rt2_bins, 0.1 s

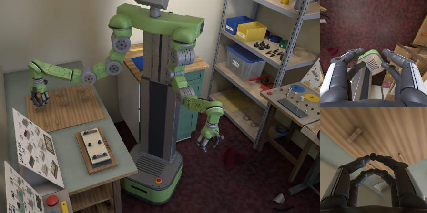R 425 -602 925, 17 3 -98, -23 97 -2, 11, tips 19 -14 146, 18 13 146, -18 8 144, -18 -5 144. L 326 471 945, 0 0 -100, 85 -52 0, 40, tips 18 28 147, 18 -28 146, -18 -28 146, -18 28 146. Base. Camera 1453 651 2031, -74 -31 -60, -41 91 4

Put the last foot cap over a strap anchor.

0 131 142 128 128 129 142 255 128 128 128 128 128 128 128 128 128 128 128 128 128 128 128 128 128 128 175 128 128 128 128 128 128 128 128 128 128 128 128 128 128 128
